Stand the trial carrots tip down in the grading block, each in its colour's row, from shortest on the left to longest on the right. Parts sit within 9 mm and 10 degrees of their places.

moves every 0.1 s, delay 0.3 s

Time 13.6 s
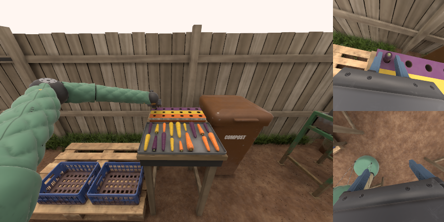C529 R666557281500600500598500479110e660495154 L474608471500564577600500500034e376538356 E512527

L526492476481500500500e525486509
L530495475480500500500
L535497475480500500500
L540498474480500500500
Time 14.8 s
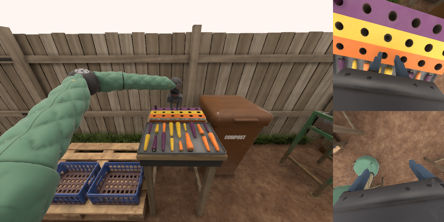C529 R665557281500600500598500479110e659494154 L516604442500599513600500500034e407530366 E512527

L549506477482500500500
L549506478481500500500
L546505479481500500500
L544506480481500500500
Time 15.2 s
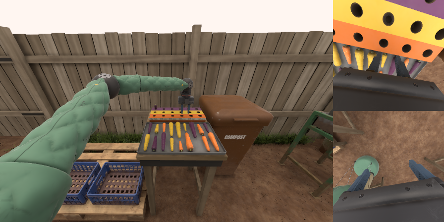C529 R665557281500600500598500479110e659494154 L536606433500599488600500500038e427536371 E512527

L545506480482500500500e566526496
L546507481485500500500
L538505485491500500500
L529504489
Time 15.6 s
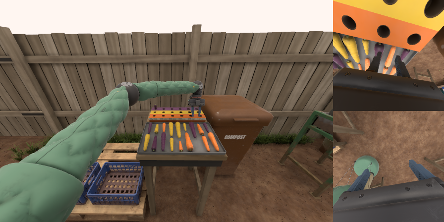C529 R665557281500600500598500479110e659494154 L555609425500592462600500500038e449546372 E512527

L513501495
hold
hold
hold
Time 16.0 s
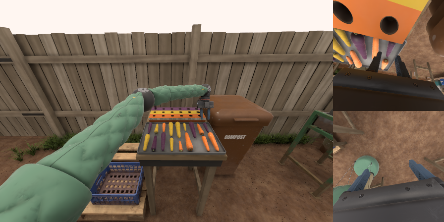C529 R664557281500600500598500479110e658494154 L570612419500587451600500500038e467552370 E512527

L500510499
L500521499
L499527499
L498523499
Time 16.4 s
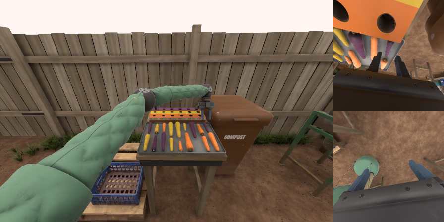C529 R665557281500600500598500479110e658494154 L571612419500587451600500500038e469552370 E512527

L498516498
L499510498
L499504499
hold
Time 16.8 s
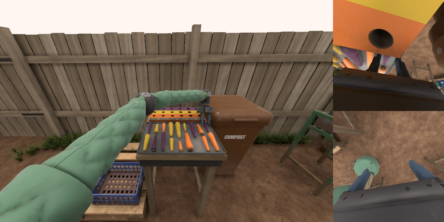C529 R665557281500600500598500479110e658494154 L571622419500587451600500500038e469558370 E512527

hold
L499498499500501500495
hold
hold
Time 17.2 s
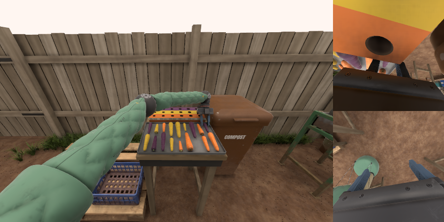C529 R665557281500600500598500479110e658494154 L571624419500587451600500500038e469559370 E512527

L498499499500500499495
hold
L498498499500500500495
L499498499
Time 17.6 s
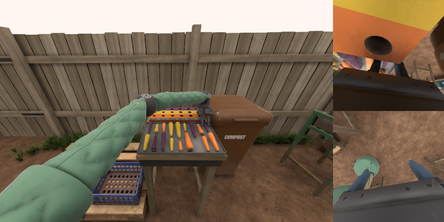C529 R665557281500600500598500479110e658494154 L571624419499587451600500499028e470559370 E512527

L499498499501500500495
hold
L499498499500500500495
hold
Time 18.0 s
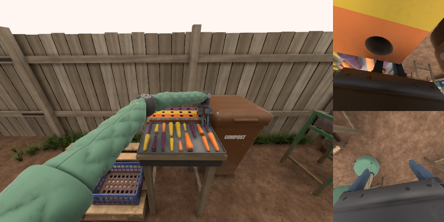C529 R665557281500600500598500479110e658494154 L571624419500587451600500499023e470560370 E512527

hold
hold
hold
hold
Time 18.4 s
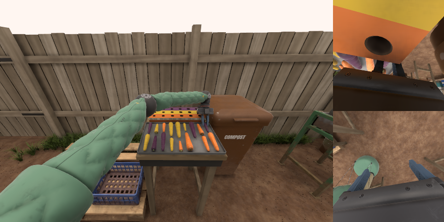C529 R665557281500600500598500479110e658494154 L571624419499587451600500499022e470560370 E512527

L498498498
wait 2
L499498499
hold
L499496499
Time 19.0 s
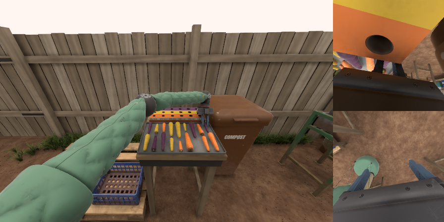C529 R665557281500600500598500479110e658494154 L571624419499587451600500499022e469559370 E512527

L497486501503500500500
L494474503507500500500
L487466508512499499500e486471502
L481465512516500499500
L473466517519500499500
L470472519519500500500
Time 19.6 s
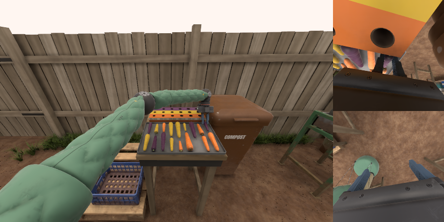C529 R664557281500600500598500479110e658494153 L570620420499590455600500499022e467555370 E512527

L465475523519500500500
L461477525520500500500
L457479527520500500500
L455481527520500500500e463478495
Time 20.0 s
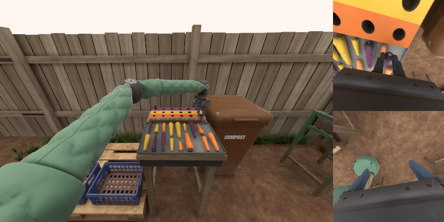C529 R665557281500600500598500479110e659494154 L559606427500598482600500499022e449538371 E512527

L452483529520500500500e462481494
L452485529519500499500e462484493
L451487530519500499500e463491494
L451488530520500500500e462492492
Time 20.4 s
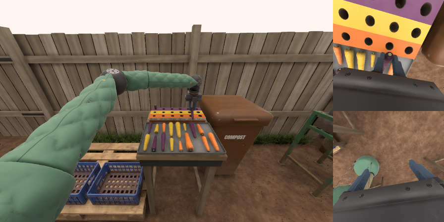C529 R665557281500600500598500479110e659494154 L544599437500600507600500499022e435529370 E512527

L452490529519500500500e466494492
L454491528519500500500
L455492527520500500500
L458493525520500500500
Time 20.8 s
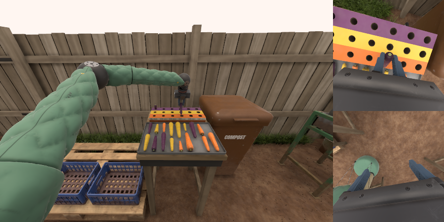C529 R665557281500600500598500479110e659494154 L525594450501594534600500499022e416523366 E512527

L462493522520500500500
L466494520520500500500
L470494518520500500500
L475494516519500500500
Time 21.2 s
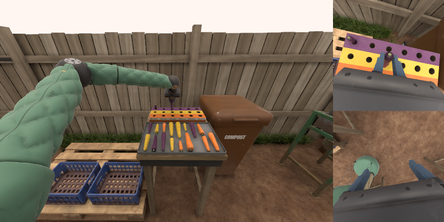C529 R665557281500600500598500479110e659494154 L507591461501581558600500499022e402520362 E512527

L483496510516500499500
L489496506511500499500e497506501
L495497502506500500500
L498497500
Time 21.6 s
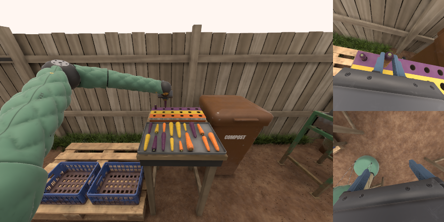C529 R665557281500600500598500479110e659495154 L495589469501562578600501499022e392522359 E512527

L499499499501500500500
hold
hold
hold
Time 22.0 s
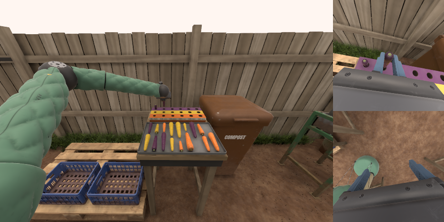C529 R666557281500600500598500479110e659495154 L492589471501554584600500499022e390523358 E512527

hold
hold
L500499499
hold
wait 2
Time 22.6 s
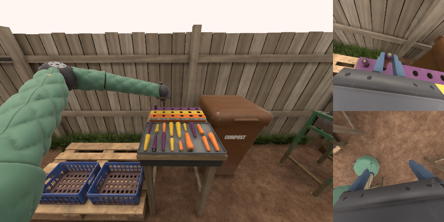C529 R665557281500600500598500479110e659495154 L492589471501553584600500499022e389523358 E512527

L498508500
L498518501
L498527501
L499528500
L499524499
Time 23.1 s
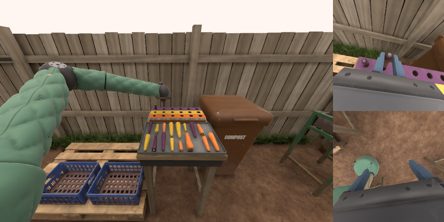C529 R665557281500600500598500479110e659495154 L493590471501554584600500499022e390524359 E512527

L499519499
L499511499
L499506499500500500515
L499501499
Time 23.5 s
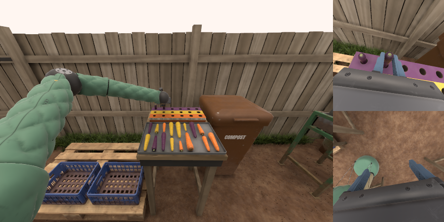C529 R665557281500600500598500479110e659494154 L492601471501554584600500499022e391530360 E512527

hold
hold
hold
hold
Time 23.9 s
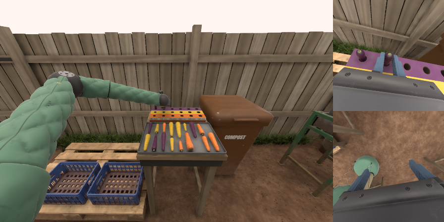C529 R665557281500600500598500479110e659495154 L492605472501554584600500499028e391532361 E512527

L497495487e500496499
L496492472499499500500
L495492457497499499500
L494496447494500500500
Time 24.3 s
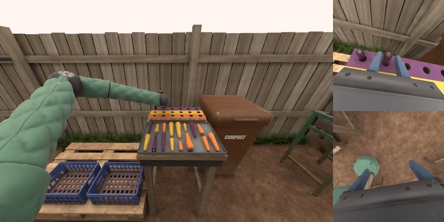C529 R665557281500600500598500479110e659495154 L492605472501554584600500499037e391532361 E512527

L493499444490500500500e482490489
L493502443488500500500e484489489
L493503442487500500500e486491490
L492505440487500500500e485493490
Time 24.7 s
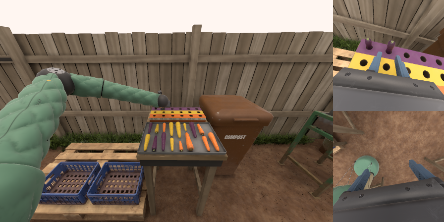C529 R665557281500600500598500479110e659495154 L491603456501557582600500499037e384528357 E512527

L493504441487500500500e485494490
L492506442487499500507e487496491
L493506442487499500500e489497492
L493505441486500500500e489497492
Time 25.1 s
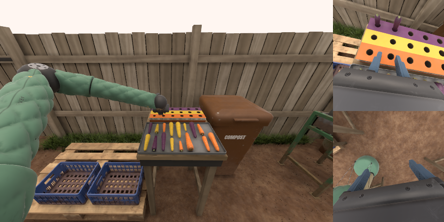C529 R666557281500600500598500479110e660495154 L488605430501571570600500499037e374523351 E512527

L493506440486500500500e488497492
L492506440485500500500e490499493
L492506440485500500500e490500493
L492506440485500500500e492502494
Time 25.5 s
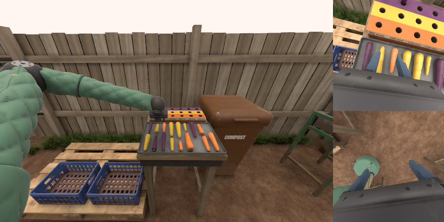C528 R666557281500600500598500479110e660495154 L486607409500581558600500500044e370522348 E512527

L493507441489500500500e492502495
L493506444493500500500e494501496
L494505453
L495503466
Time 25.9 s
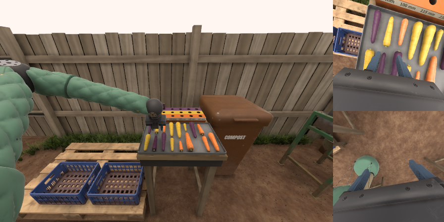C528 R666557281500600500598500479110e660495155 L483610382500592540600500500044e363521343 E512527

L497501482
L498500493
hold
hold
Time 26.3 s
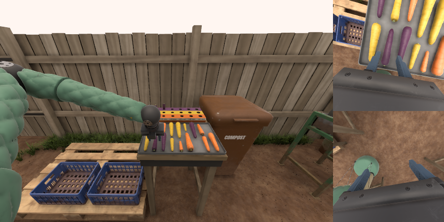C528 R666557281500600500598500479110e660495155 L481612367500593536600500500044e361522342 E512527

L499510499
L499521499500499500500
L499527499e510513511
L499523500e509510509
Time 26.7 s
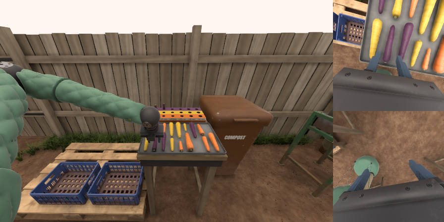C528 R666557281500600500598500479110e660495155 L481613365500593536600500500044e361522342 E512527

L499517499e505507506
L499511498
L499504499
hold
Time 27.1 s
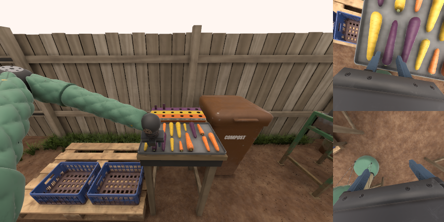C528 R666557281500600500598500479110e660495155 L481622365500593536600500501044e363526345 E512527

hold
L499499499500500500495
hold
L499499499500500500495
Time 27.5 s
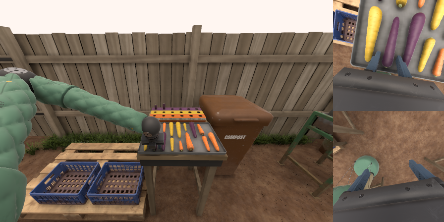C528 R666557281500600500598500479110e660495155 L481624365500593536600500501044e364527345 E512527

hold
L499499500500500500495
hold
L499499499500500500495
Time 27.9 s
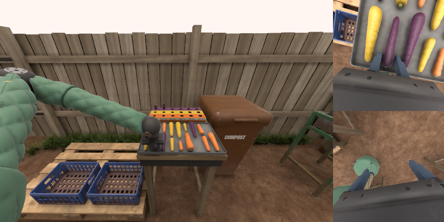C528 R666557281500600500598500479110e660495155 L481624365500593536600500501036e364527345 E512527

hold
L499499499500500500495
hold
L499499500500500500495
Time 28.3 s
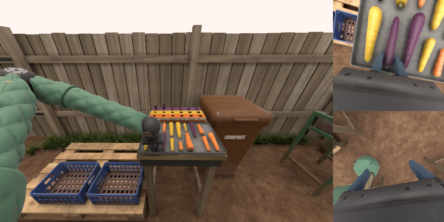C528 R666557281500600500598500479110e660495155 L481625365500593536600500501028e364527346 E512527

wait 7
L500487501498498498500
L502475504495496496500
L505467510491493493500
L508468515489491491500
L510471521487490490500e496498497
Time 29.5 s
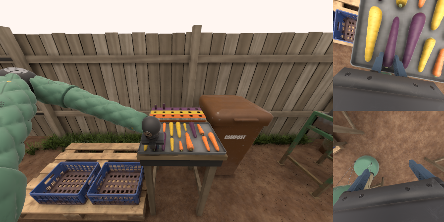C528 R666557281500600500598500479110e660495155 L481623365500594535600500502028e363527345 E512527

L512475525487490490500e501499501
L514476530487489490500e506502505
L516478534488489490500e509505508
L518479538488489489500e512506511
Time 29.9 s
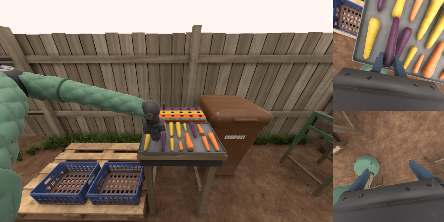C528 R666557281500600500598500479110e660495155 L485610372509598519598488516028e360525342 E512527

L519481540488490489500e516508514
L520482543487490490500e519510517
L521483546487490490500e523512519
L522484548488489490500e525513520
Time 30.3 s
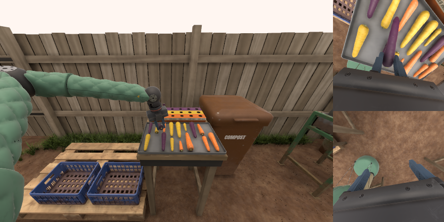C528 R666557281500600500598500479110e660495155 L491602385519598505593480531028e362526344 E512527

L521486548488489490500e527514520
L521486547489490490500e528515520
L521488547489490490500e531517521
L522489548488490490500e534518521
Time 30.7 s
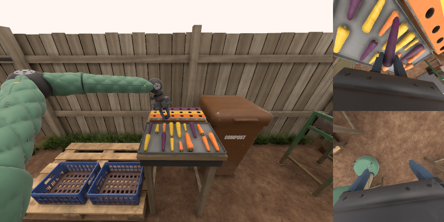C529 R666557281500600500598500479110e660495154 L500596403533594491584476549028e370530350 E512527

L522489549488489490500e538519522
L522490548488489490500e539520521
L521490547488489490500
L520492545488489490500
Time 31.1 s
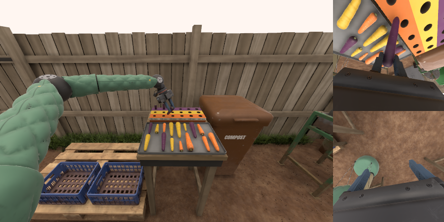C529 R666557281500600500598500479110e660495154 L509591423548586480572475564028e382536358 E512527

L520492544488489490500
L519493542487489490500
L518493539487489490500e545521513
L515494534488489490500
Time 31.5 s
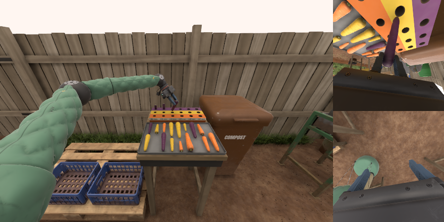C529 R665557281500600500598500479110e659495154 L518588443562574474558479578028e396544365 E512527

L513493530488489490500
L511495525488489490500
L510495521488490490500
L507496515490492491500
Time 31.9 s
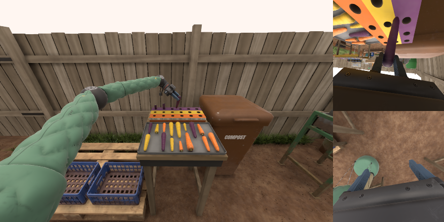C529 R665557281500600500598500479110e659494153 L526585459575560472543487589028e411551370 E512527

L505496509493494494500
L500497504496496497500
hold
hold
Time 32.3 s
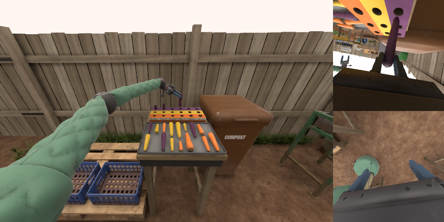C529 R665557280500600500598500479110e659494153 L530584469586544475529498596028e420559372 E512527

hold
hold
hold
L500498498
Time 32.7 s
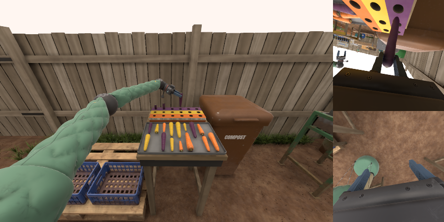C529 R665557280500600500598500479110e659494153 L531584470588541476526501597028e420560372 E512527

hold
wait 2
L499507498
L499517498501500500500
L498525498
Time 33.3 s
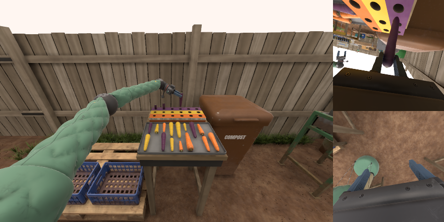C529 R665557280500600500598500479110e659494153 L531584470588541476526501597028e420560372 E512527

L498527499
L498525498e510514501
Re505501508 L499520498
L499511499
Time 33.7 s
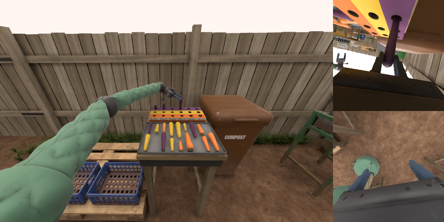C529 R665557281500600500598500479110e659494153 L531591470588541476526500597028e420563372 E512527

L499504499500500500515
hold
hold
hold
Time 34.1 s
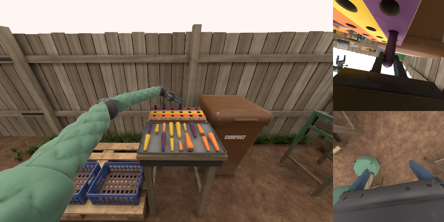C529 R665557280500600500598500479110e659494153 L531599470588541476526500597028e420566372 E512527

hold
hold
L490489499501501500500
L481480498502504500500
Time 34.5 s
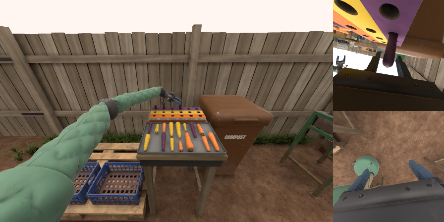C529 R665557281500600500598500479110e659494153 L531599470588541476526500597043e420567372 E512527

L475478494504510502500
L478486487505516504500
L481491480506519505500
L481495474507519505500
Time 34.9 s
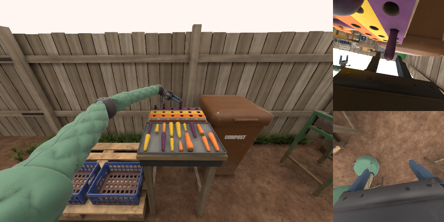C529 R665557280500600500598500479110e659494153 L526595469587542474529498596043e418565372 E512527

L480499468507519505500
L479501463506519505500
L480503456506520506500
L480506452506520506507e479493494
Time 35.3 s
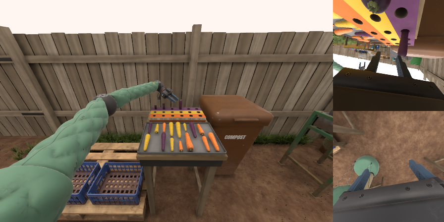C529 R665557281500600500598500479110e659494153 L518592461575551458553493585043e419560372 E512527

L480509446507520505500e474492494
L480511444506519505500e472494492
L480513442506518505500e471496491
L481514441506518505500e473497491
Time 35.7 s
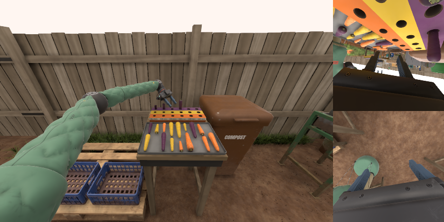C529 R665557280500600500598500479110e659495153 L511595443557560444574491566050e409557370 E512527

L482515443506518504500e477499492
L483516443505518505500e479498491
L483515443506518505500e483496493
L484516443506519505500e486498494
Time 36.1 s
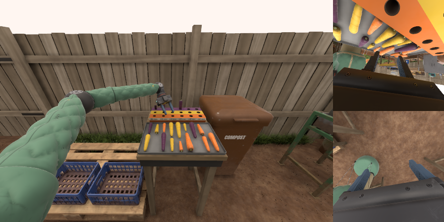C529 R665557281500600500598500479110e659494154 L503601420538569438589491545050e394554366 E512527

L486515449506519505500e491499496
L487513456506519505500e496497498
L490509469505515504500e501496500
L493506479503511503500
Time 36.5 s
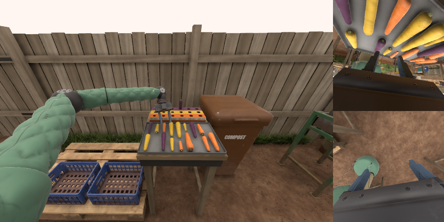C529 R665557281500600500598500479110e659495154 L497607398516576437598495520050e384552362 E512527

L496503489502506502500
hold
hold
hold
